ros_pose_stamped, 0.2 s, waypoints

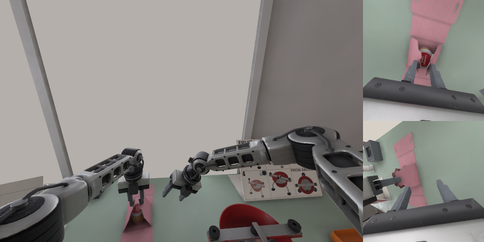R 529 -147 121, 33 41 -85, -12 -87 -47, 66. L 580 -4 92, 0 0 -100, -13 -99 0, 32. Base. Camera 128 -33 553, 90 -34 -27, -35 -94 0
right_pose: {position: {x: 0.5290, y: -0.1465, z: 0.1206}, orientation: {x: -0.957, y: 0.098, z: -0.150, w: 0.230}}
right_gripper: {position: 0.0662}
left_pose: {position: {x: 0.5804, y: -0.0039, z: 0.0918}, orientation: {x: -0.998, y: 0.066, z: 0.000, w: 0.000}}
left_gripper: {position: 0.0315}
base: {forward: 0.0000, left: 0.0000, turn_left: 0.000}

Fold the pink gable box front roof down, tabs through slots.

right_pose: {position: {x: 0.5291, y: -0.1506, z: 0.1207}, orientation: {x: -0.958, y: 0.112, z: -0.144, w: 0.222}}
left_pose: {position: {x: 0.5804, y: -0.0039, z: 0.0919}, orientation: {x: -0.998, y: 0.066, z: 0.000, w: 0.000}}
left_gripper: {position: 0.0262}
base: {forward: 0.0001, left: 0.0000, turn_left: 0.000}
